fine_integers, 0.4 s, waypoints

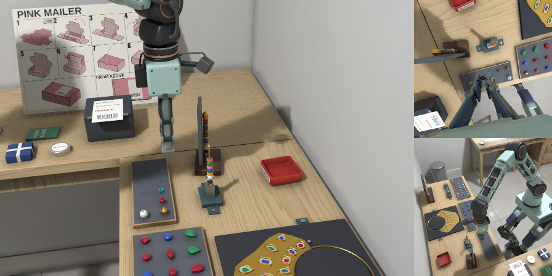R 524 116 123, -1 -1 -100, -11 -99 1, 11. Base. Camera 404 -637 594, 22 82 -52, 96 -27 -2
52443,11608,12329,31279,-1714,-126,1103,0,0,0

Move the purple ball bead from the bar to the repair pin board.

50406,13189,6119,31320,-1718,-145,620,-19,23,0
